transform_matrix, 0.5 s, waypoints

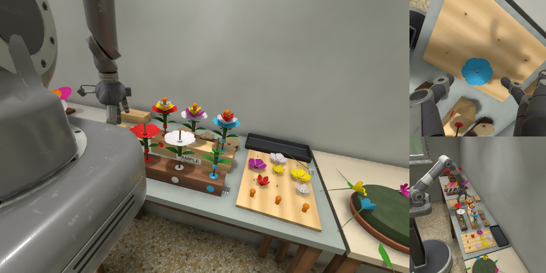R 545 274 92, 1 1 -100, 86 51 1, 105, tips 0 -65 176, 30 125 157, 0 63 178, -30 124 157. Base. Camera -23 -204 451, 85 19 -49, 27 -96 8
matrix: -0.509 0.861 0.010 0.545 0.861 0.509 0.007 0.274 0.001 0.012 -1.000 0.092; gripper: 0.105; thumb: 0.000 -0.065 0.176; index: 0.030 0.125 0.157; middle: 0.000 0.063 0.178; ring: -0.030 0.124 0.157
base: 0.000 0.000 0.000

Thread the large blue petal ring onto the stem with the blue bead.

matrix: -0.507 0.862 0.014 0.548 0.862 0.507 0.011 0.271 0.003 0.017 -1.000 0.039; gripper: 0.106; thumb: 0.000 -0.066 0.176; middle: 0.000 0.064 0.178
